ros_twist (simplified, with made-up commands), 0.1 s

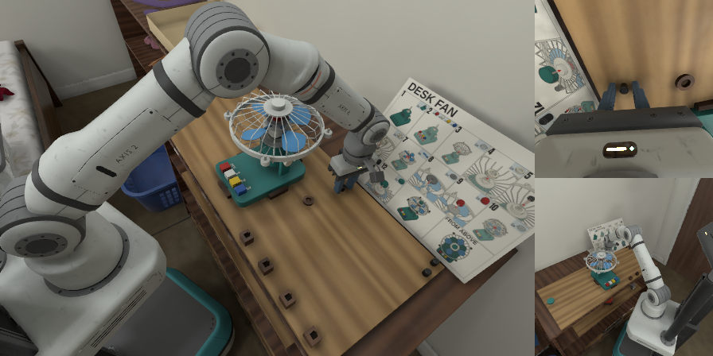R 589 -349 33, 0 0 -100, -85 53 0, 29. Base. Camera 54 -438 674, 53 34 -78, 57 -82 3

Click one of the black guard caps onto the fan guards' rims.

twist: {linear: {x: 0.003, y: -0.001, z: 0.001}, angular: {x: 0.00, y: 0.00, z: 0.00}}
gripper: {position: 0.000}
cmd_vel: {linear: {x: 0.000, y: 0.000}, angular: {z: 0.00}}
